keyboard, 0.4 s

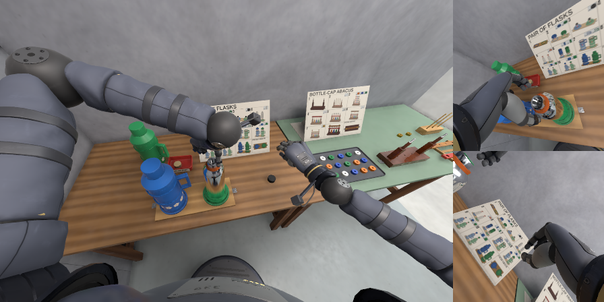R 211 445 384, -13 65 75, -50 -70 51, 1, tips 15 35 124, 16 59 125, 6 44 74, -10 40 66, -21 39 60. L -50 396 327, 0 100 0, 55 0 -84, 69, tips 15 -4 124, 24 -89 125, 6 -89 125, -10 -41 66, -21 -39 60. Base. Camera 1482, 0 76 66, 100 0 0

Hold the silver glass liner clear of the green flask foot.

L> a1 f25 x14 thumb 0 -7 0 index 0 8 0 middle 1 8 0
